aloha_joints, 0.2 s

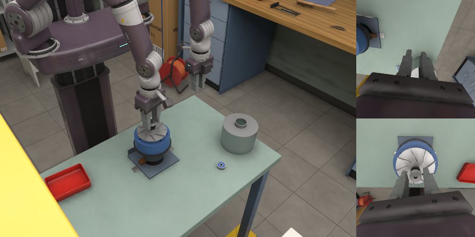R joints -31 37 30 92 0 21 -161, 390 10 187, -1 -1 -100, 21 -98 1, 36. L joints 11 25 32 113 -1 10 -10, 358 248 211, 0 0 -100, 0 100 0, 21. Torso joints 874. Base. Camera 1041 -424 886, -57 49 -66, 64 77 2
[0.194, 0.445, 0.560, 1.965, -0.011, 0.169, -0.180, 0.22, -0.544, 0.654, 0.523, 1.601, -0.008, 0.372, -2.804, 0.38, 0.874, 0.000, 0.000, 0.000]

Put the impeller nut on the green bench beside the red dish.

[0.194, 0.444, 0.560, 1.965, -0.011, 0.169, -0.180, 0.22, -0.545, 0.653, 0.523, 1.602, -0.011, 0.372, -2.914, 0.39, 0.874, 0.000, 0.000, 0.000]
